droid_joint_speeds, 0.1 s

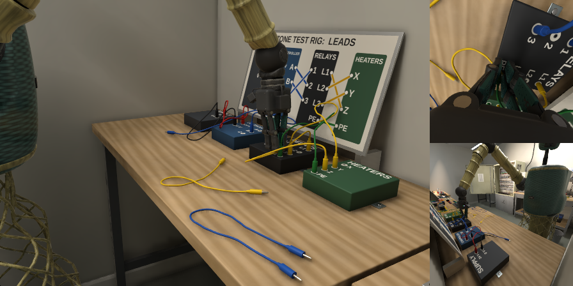R joints 134 12 1 100 -31 -36 105, 767 -344 927, 1 -16 -99, 100 5 1, 11. Torso joints 651. Base. Camera 194 -1133 1230, 42 86 -30, 90 -44 0

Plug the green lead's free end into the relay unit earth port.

[0.01, 0.00, 0.00, 0.00, 0.00, -0.01, 0.00, 0.77, 0.001, 0.000, 0.000, 0.00]
